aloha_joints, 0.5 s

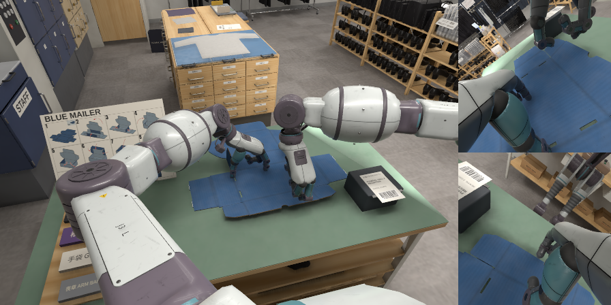R joints 96 29 -86 93 93 -97 -117, 653 -56 887, 29 1 -96, -96 -3 -29, 27, tips 24 26 133, 25 91 135, 9 54 93. L joints 96 30 -88 70 110 -56 -61, 801 46 841, 0 1 -100, -1 100 1, 69, tips 22 2 154, 19 -119 154, 9 -55 91. Torso joints 481. Base. Camera 89 253 1535, 76 -14 -64, -21 -98 -3
[1.667, 0.517, -1.542, 1.215, 1.927, -0.985, -1.069, 0.58, 0.022, 0.002, 0.154, 0.019, -0.119, 0.154, 0.009, -0.055, 0.091, 1.677, 0.509, -1.494, 1.629, 1.626, -1.685, -2.046, 0.22, 0.024, 0.026, 0.133, 0.025, 0.091, 0.135, 0.009, 0.054, 0.093, 0.481, 0.000, 0.000, 0.000]

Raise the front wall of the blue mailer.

[1.647, 0.512, -1.539, 1.193, 1.936, -0.987, -1.104, 0.56, 0.022, 0.001, 0.153, 0.021, -0.117, 0.154, 0.009, -0.055, 0.091, 1.620, 0.503, -1.532, 1.646, 1.573, -1.622, -2.026, 0.22, 0.024, 0.026, 0.133, 0.025, 0.090, 0.135, 0.009, 0.054, 0.093, 0.480, 0.000, 0.000, 0.000]
